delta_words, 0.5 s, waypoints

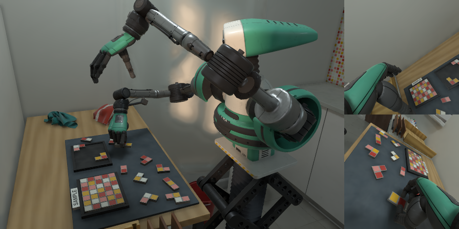R -195 604 1058, 2 100 1, -2 1 -100, 10, tips 18 29 107, 18 63 109, 6 44 65, -9 41 58, -21 40 52. L -175 241 855, 0 100 0, 92 0 38, 96, tips 15 12 123, 21 -106 124, 4 -106 125, -13 -107 122, -28 -104 102. Base. Camera 648, 1 39 92, 100 -2 0

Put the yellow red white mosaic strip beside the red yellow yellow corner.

R left 65 up 1 near 86 ccw 19 close 10t499507495i502490494m500501497r499500499l500501499 L right 0 tipaway 0 B500500500
